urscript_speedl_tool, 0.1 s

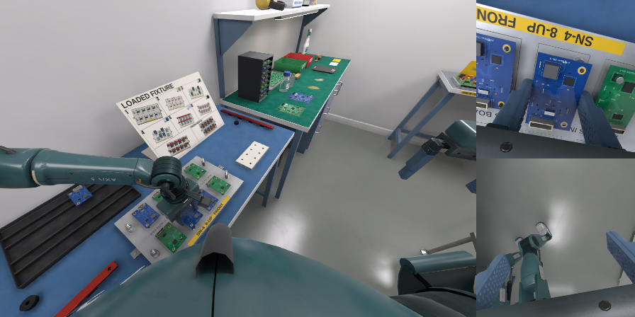R 420 266 200, 0 100 0, 96 -1 -29, 110. L -161 490 228, 0 100 0, -55 0 -83, 51. Base. Camera 535, 0 72 70, 100 0 0

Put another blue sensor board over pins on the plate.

speedl(in_tool([0.000, 0.000, 0.000, 0.00, 0.00, 0.00]), a=5) # right
rq_move(0) # right
speedl(in_tool([0.000, 0.002, 0.021, 0.03, -0.02, 0.04]), a=5) # left
rq_move(159) # left
set_base([0.000, 0.000, 0.00])
